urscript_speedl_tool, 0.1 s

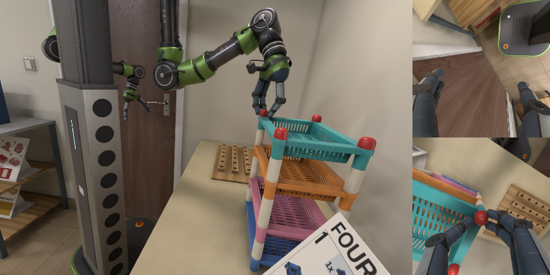R 183 85 562, -2 100 6, -39 -6 92, 20, tips 0 -22 146, 12 17 147, -12 13 147. L -384 245 1104, 21 96 20, -68 29 -67, 126, tips 0 75 145, 12 -74 147, -12 -74 147. Base. Camera 437, 2 31 95, 100 -8 0

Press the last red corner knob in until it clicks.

speedl(in_tool([0.000, 0.000, 0.000, 0.00, 0.00, 0.00]), a=5) # right
rq_move(255) # right
set_thumb([0.000, 0.103, -0.055]) # right
set_index([0.000, -0.056, -0.032]) # right
set_middle([0.000, -0.064, -0.032]) # right
speedl(in_tool([0.000, 0.000, 0.000, 0.00, 0.00, 0.00]), a=5) # left
rq_move(0) # left
set_thumb([0.000, 0.000, 0.000]) # left
set_index([0.000, 0.000, 0.000]) # left
set_middle([0.000, 0.000, 0.000]) # left
set_base([0.000, 0.000, 0.00])
